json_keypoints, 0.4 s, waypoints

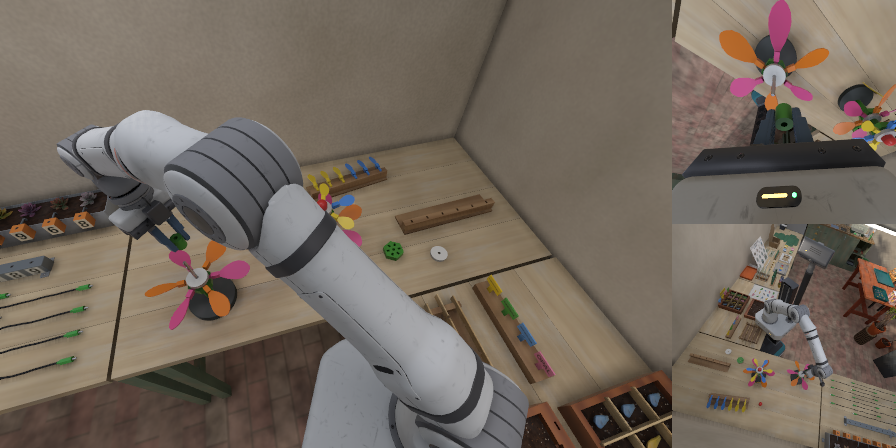R 271 569 271, -8 -25 -96, 95 -31 0, 23. Base. Head 11 53. Camera -4 165 801, 59 12 -80, 20 -98 0
{"arm": {"points": [280.0, 599.2, 387.2, 250.3, 575.6, 271.3, 291.4, 562.2, 271.5]}, "base": [0.0, 0.0, 0.000], "head": [0.199, 0.930]}

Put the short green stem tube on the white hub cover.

{"arm": {"points": [269.2, 622.4, 362.1, 242.8, 598.0, 246.3, 276.3, 586.6, 246.4]}, "base": [0.2, 0.0, 0.000]}
